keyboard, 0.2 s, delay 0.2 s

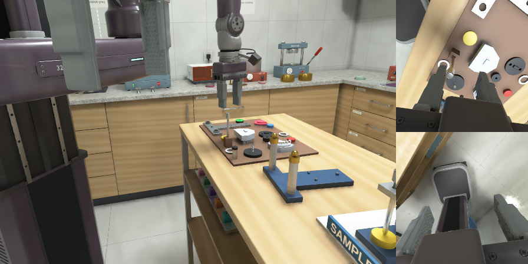R -69 22 256, 0 100 0, -44 0 -90, 94. L 93 180 794, 1 100 0, 83 -1 56, 47. Base. Camera 1187, -1 33 95, 100 3 0

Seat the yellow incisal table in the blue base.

L> a5 f24 w14 q8 z3
